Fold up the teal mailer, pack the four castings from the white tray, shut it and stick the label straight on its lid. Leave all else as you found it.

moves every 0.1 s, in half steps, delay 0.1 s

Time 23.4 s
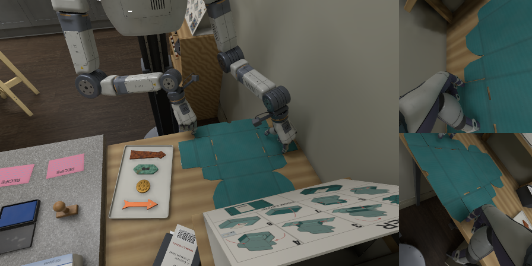C554 R490681391490599514560517422049t515503625i515591626m506544574r490540566l479539560e398641410 L582680369501597526439480576058t515502624i515403625m506456574r490460566l479461559e537640452

Li502504500
Ri501500499
Li502505500
L496504502
hold
R502502504 L496504506i501504501
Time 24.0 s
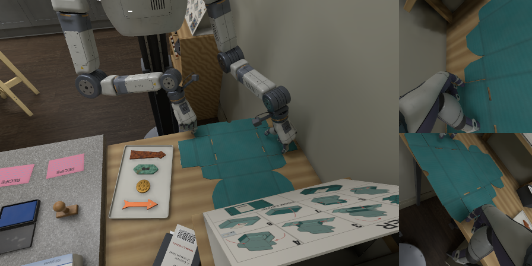C554 R490681391490598514560518422048t515503625i515590625m506544574r490540566l479539560e398641410 L582681369501597526439480576057t515502624i515404625m506456574r490460566l479461559e537640452

R499502509 L494506511
R500502515i501502500 L494508518
R498504516i501502500 L493508520
R499504513i501502500 L494508518i501506502
Li501507502
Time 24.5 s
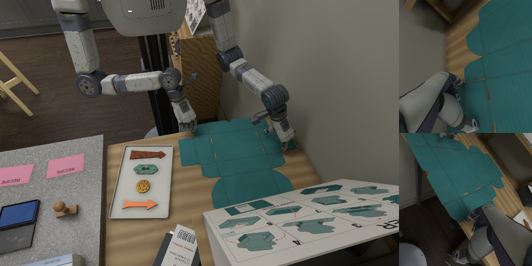C554 R490681393490599514560517422048t515503625i515590625m506544574r490540566l479539560e397641411 L581681371501597525439481577058t515502624i515402625m506456574r490460566l479461559e537640454

Ri501502500 Li501508502
R502502499501498502500 Li501509502
Li501510502
hold
Re501498491 Li501511502
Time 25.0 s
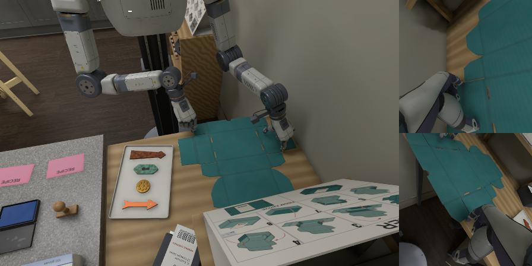C554 R490681394490599514560517422049t515503625i515591625m506544574r490540566l479539560e397641412 L581681372501597525439481577058t515502624i515401625m506456574r490460566l479461559e536641455

Re499492477
Re497486462 Li501511501
Rt500500499i501500498e498482455 L499506503
R506480504499500498500t501506494i501490486e505482455 L498486501i502511501
R515454509497502497500t501512486i501489483e516486467 L498462496
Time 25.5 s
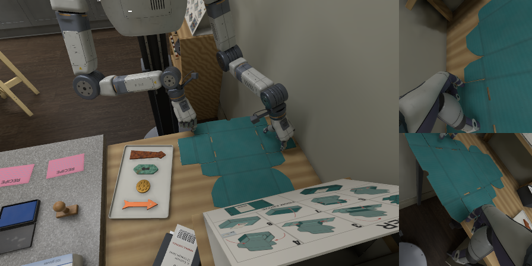C554 R490682394489599514560517422048t515503624i515589625m506544574r490540566l479539560e397639406 L581681372501597525439481577057t515502624i514404625m506456574r490460566l479461559e537641455

R545454514488506492500t500511484i501490486e542496491 L499452492501504502500i501503501
R576480515479510485500t500509488i500498494e564506518 L497462493499510503500i499494500
R598502517471514482500t500503494i501498499e579510534 L491478495499518503500i499492499
R605508516468516481500t499498500i500498499e583502528 L489486494498526505500i499493499
R600508516467516479500t500500499e584490514 L484494494498534505500
